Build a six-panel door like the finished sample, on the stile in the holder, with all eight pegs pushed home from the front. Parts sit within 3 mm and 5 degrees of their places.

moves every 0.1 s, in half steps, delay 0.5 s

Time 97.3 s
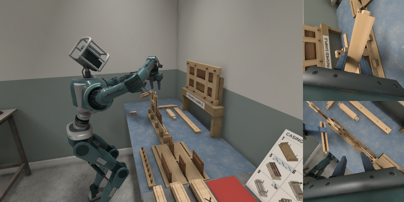C519 R504580559506594534590510457044e478547473 L493604596567560457443579522035e407596670

R488520523 L504490496497500492500
R493516509
hold
R500504500
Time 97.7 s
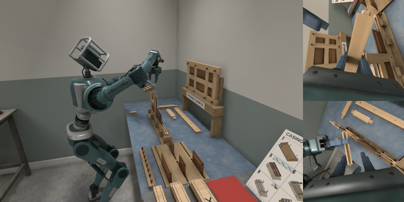C519 R499571580491590543581532451044e481543489 L501590592576542451464591521035e410596668

hold
hold
hold
R508508497
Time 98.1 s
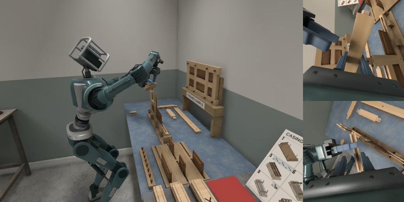C519 R497574585487588545578537450044e482544490 L502588591578537450469593520035e410596668

R512518497502500502500
R504532502
R493542507
R485546509
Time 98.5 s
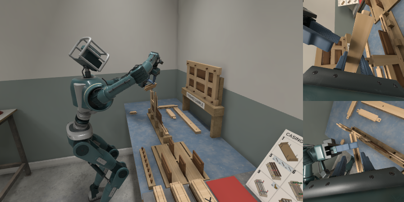C519 R497575585488588545578537450044e482544490 L502588591578537450469593520035e410596668

R485544509500500500489
R489534507
R492522505
hold
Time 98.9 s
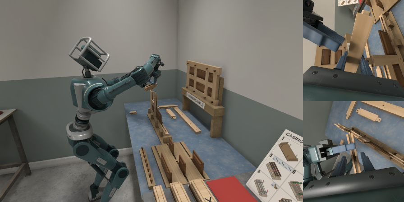C519 R497581585487588546578538450044e483547489 L502588591578537450468593520035e410596668

hold
R500500500
R500500500500500500467
hold
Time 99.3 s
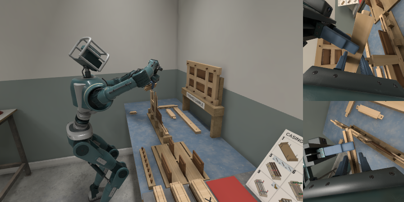C519 R495588586487588546578538450033e484549488 L502588591578537450468593520035e410596668

hold
hold
hold
hold
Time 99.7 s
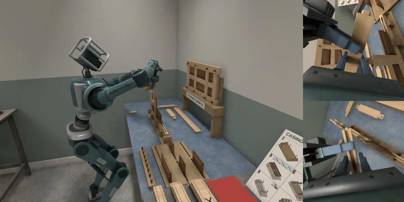C519 R495588586487588546578538450027e485549488 L502588591578537450468593520035e410596668

L500500500500500500515
hold
hold
hold
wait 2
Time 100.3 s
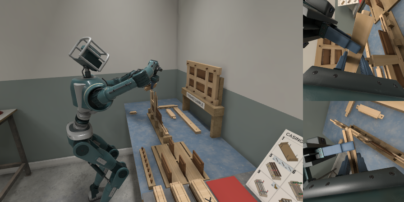C519 R495588586487588546578538450021e485549488 L502588591578537450468593520040e410596668

L489494507
L468486521
L445478539498498504500
L428476554497494510500
R504502498500496496500e496492500 L425482564495488518500e429470544
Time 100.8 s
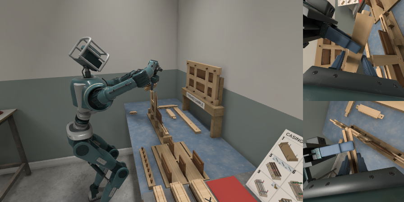C519 R495588586487588546578538450021e485549488 L502588591578537450468593520050e410596668

R509504489499488492500 L432498572494482525500
R518508480497480488500 L440512573494478529500
R528514472497474484500 L446520573492474531500
R531516467497468482500 L450518570492474529500
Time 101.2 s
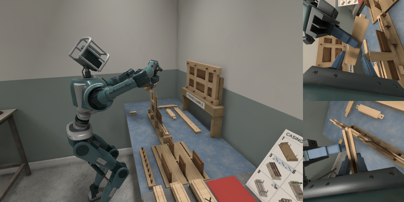C519 R495588587487588546578538450021e485549488 L492584599578539451465592518050e402594674

R533516465496466480500 L450520570492472527500
R533514465497466482500 L451520568494472527500
R533514465497466482500 L451520568494472527500
R533516465497468482500 L453518566494472525500
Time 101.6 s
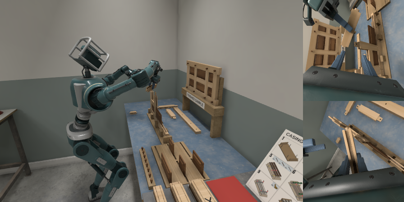C519 R498590583488589543587531460021e485550487 L478585614576551461447584507050e387590681

R531516465495466482500e499506490 L451518568494470525500
R531516467495466484500e499504492 L451518568494468523500
R533516467495466484500 L451518568496468520500
R530516473497470486500 L453518566498468520500
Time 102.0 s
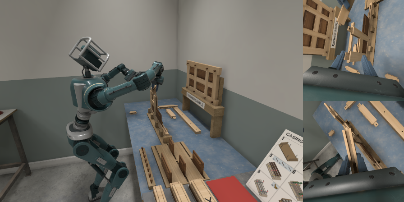C519 R505593576490592538597518483021e485554484 L468589628572564473432573490050e375587684

R521514486497474488500 L453518566498466520500
R510510503497482492500 L451516566497466518500
R499508516498492496500 L449516568497466518500
R495504518 L449518568497466516500
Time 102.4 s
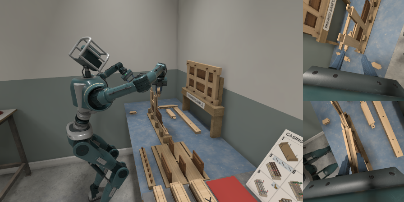C519 R512597568492594533600506508021e486556483 L458593643566574486426560471050e364585685

R497502512 L451518568499464516500
R500500506 L449516568501464514500
L449516568501464514500
R500500502 L448516570501462512500
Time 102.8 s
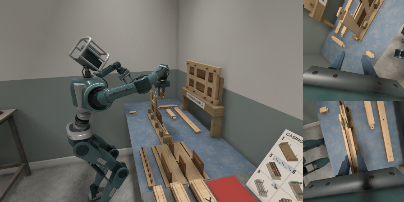C519 R515599568493595530598501521021e486557484 L447596657557582499428549451050e354583685

L450516570503462512500
L453514564503466510500
L458514554503470510500
L469510539502476506500
